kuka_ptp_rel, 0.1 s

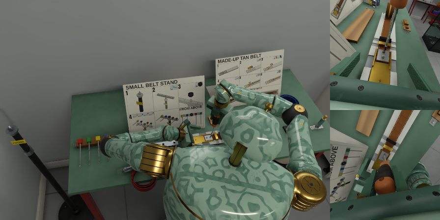R joints 95 6 -90 87 -126 110 72, 438 34 185, -1 -1 -100, -44 -90 1, 33. L joints 33 52 -66 110 -95 19 -52, 413 84 42, 35 -84 -42, -92 -38 0, 110. Torso joints 377. Base. Camera -340 147 1188, 61 11 -79, 21 -98 3

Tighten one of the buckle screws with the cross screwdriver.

R: PTP_REL {A1 1.05, A2 -0.32, A3 -1.27, A4 -0.32, A5 1.72, A6 -1.44, A7 -11.43}
R: GRIP(0.1)
L: PTP_REL {A1 -0.02, A2 0.01, A3 0.02, A4 -0.01, A5 0.11, A6 0.00, A7 -0.11}
